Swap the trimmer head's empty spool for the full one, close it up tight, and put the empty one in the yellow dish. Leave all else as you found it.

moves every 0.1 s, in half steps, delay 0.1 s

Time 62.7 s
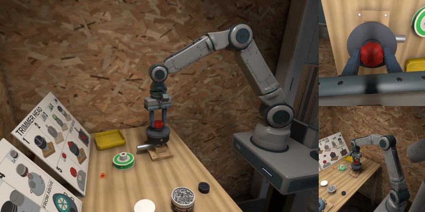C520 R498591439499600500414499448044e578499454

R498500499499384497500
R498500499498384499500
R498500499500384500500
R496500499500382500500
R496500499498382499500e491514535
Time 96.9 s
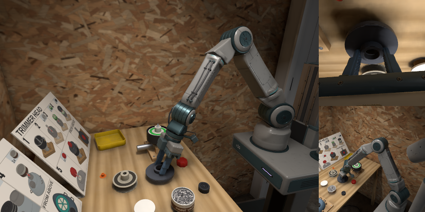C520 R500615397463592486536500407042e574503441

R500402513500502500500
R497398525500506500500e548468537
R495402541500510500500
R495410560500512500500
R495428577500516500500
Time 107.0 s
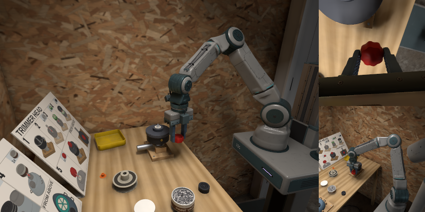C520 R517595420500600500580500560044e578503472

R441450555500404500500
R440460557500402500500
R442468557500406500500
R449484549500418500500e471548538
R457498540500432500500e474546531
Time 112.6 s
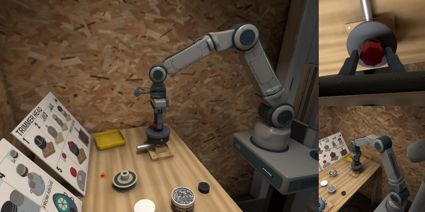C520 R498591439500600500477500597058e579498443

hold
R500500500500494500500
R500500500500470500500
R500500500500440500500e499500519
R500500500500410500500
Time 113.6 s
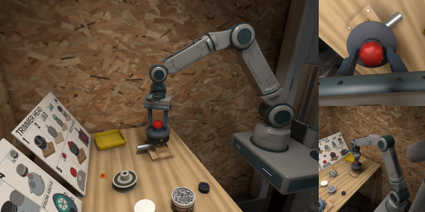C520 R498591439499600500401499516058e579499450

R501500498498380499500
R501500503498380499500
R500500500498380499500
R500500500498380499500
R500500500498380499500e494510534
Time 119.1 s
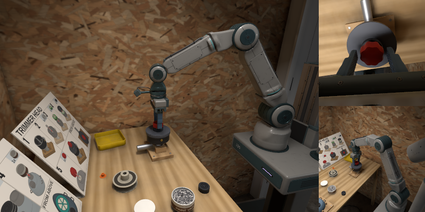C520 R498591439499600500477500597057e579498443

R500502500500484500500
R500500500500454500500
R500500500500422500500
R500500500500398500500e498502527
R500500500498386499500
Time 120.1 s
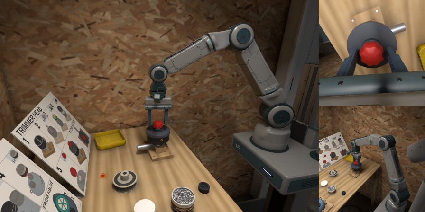C520 R498591439499600500400499493057e579499452

R499500502498380499500
R500500500498380499500
R503500499498380499500
R502500501500380500500e494510534
R500500500500380500500
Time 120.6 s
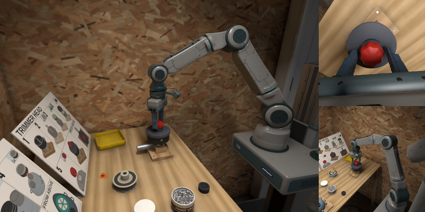C520 R498591439500600499462499408057e577500459

R500500500498380499500
R500500500498380499500
R499500502500380500500
R500500500500380500500e491516535
R500500500498380499500
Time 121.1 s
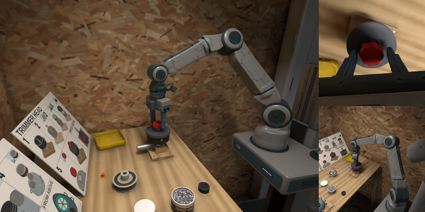C520 R498591439501600500574500433057e575504468

R502500501498394499500
R500500500500416500500
R501500498500444500500
hold
R500500500500494500460
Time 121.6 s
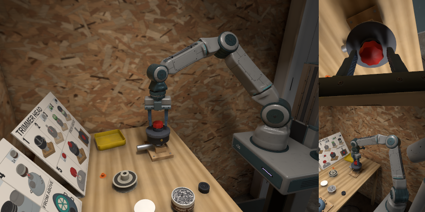C520 R498591439501600501600499501057e574507475

R500500500500500500460
R500500500500500500460
R502500501500500500490
R502500501500518500490
R502500501500546500490
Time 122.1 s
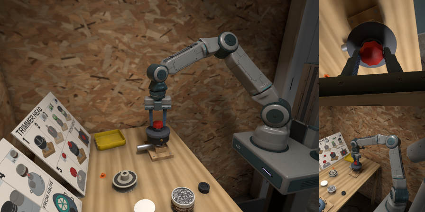C520 R498591439501600501600499502046e574507475

R502500501500578500500e504490482
R502500501500602500500
R502500501500616500500
R502500501503622499500
R502500501503622499500
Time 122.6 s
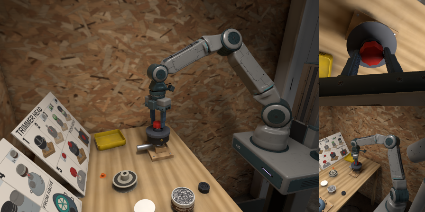C520 R498591439500600499569499428046e575504469

R502500501503622499500e507488471
R502500501502622501500
R502500501502622501500
R500500500503620499500
R500500500503620499500
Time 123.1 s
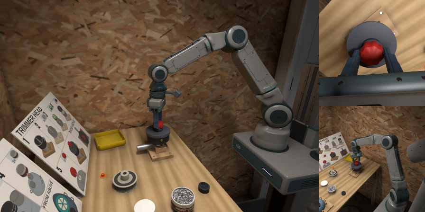C520 R498591439500600499465499406046e577501461

R500500500503620499500e504494474
R500500500503620499500
R500500500503620499500
R500500500503620497500
R500500500503620497500
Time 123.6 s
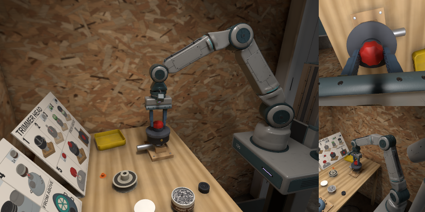C520 R498591439498600499401498489046e579499453

R500500500501620498500e500500477
R500500500501620498500
R500500500501622498500
R500500500501608498500
R500500500501586498500
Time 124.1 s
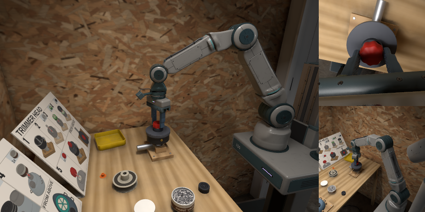C520 R498591439499600500438499578046e579498446

R500500500500556500500
R500500500500526500500
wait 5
R500502500
hold
hold
R500502500500500500512
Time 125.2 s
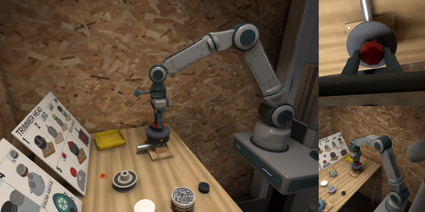C520 R498591439499600500477499597046e579498443

hold
hold
hold
R500500500500482500500
R500500500500454500500e498500516
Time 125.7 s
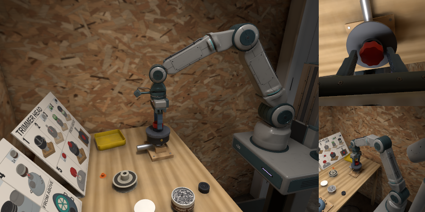C520 R498591439500600500477499597058e579499442

R500500500500424500500
R499500502498398499500
R500500500498384499500
R500500500498380499500
R500500500498380499500
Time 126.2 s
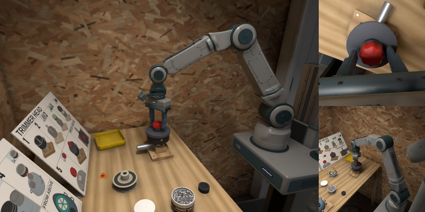C520 R498591439499600500417499556058e579499448

R500500500498380499500e496504533
R500500500498380499500
R500498500497380501500
R500500500499380502500
R500500500500380500500
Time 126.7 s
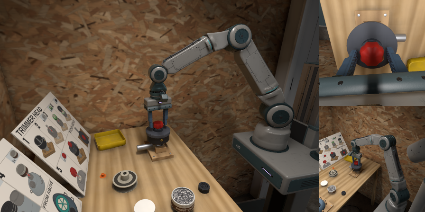C520 R498591439500600499413499451058e578500455

R500500500498380499500e494510534
R500500500498380499500
R501500503500380500500
R501500498500380500500
R500500500498380499500e491514535
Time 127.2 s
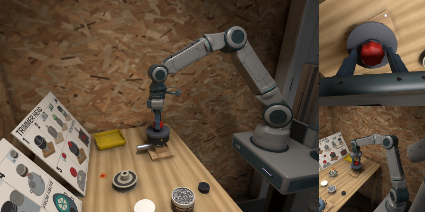C520 R498591439500600499505499400058e577502463

R499500502498380499500
R501500503500380500500
R501500498500380500500e493518536
R501500498500394500500
R499500502498416499500
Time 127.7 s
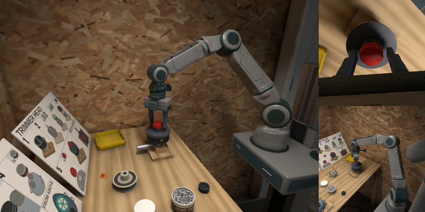C520 R498591439501600500592499461058e574506472

R500500500500444500500
hold
R500500500500494500460
R500500500500500500460
R502500501500500500460
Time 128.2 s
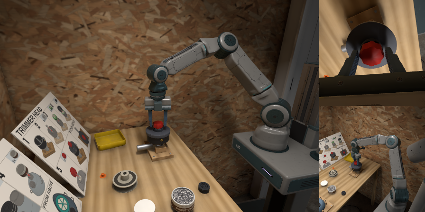C520 R498592439501600501600499504044e573508475

R502500501500500500490
R502500501500518500490
R502500501500546500490
R502500501500578500500
R502500501500604500500e507486475
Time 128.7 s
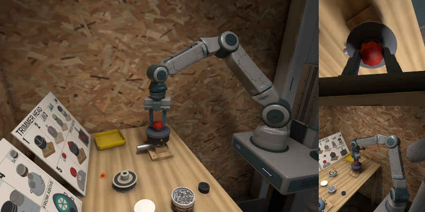C520 R498592439501600500598499482044e574507474

R502500501500616500500
R502500501502620501500
R502500501503622499500
R502500501503622499500
R502498501502622501500e506488472
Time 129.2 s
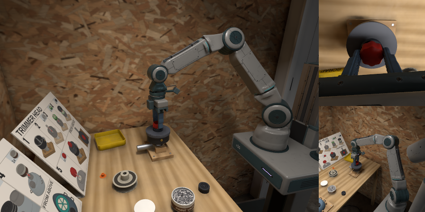C520 R498591439500600499531499405044e576503466

R502498501502622501500
R500498500502622501500
R500498500503622499500
R500498500503620499500
R500498500503620499500
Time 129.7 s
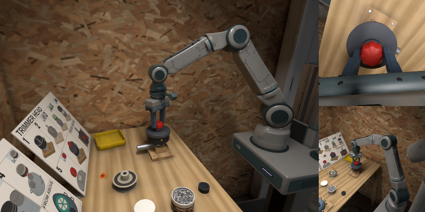C520 R498591439500600499428499430044e577500458

R500498500503620499500e504496474
R500498500503620499500
R500498500503620499500
R500498500503620499500
R500496500503620499500e500498477
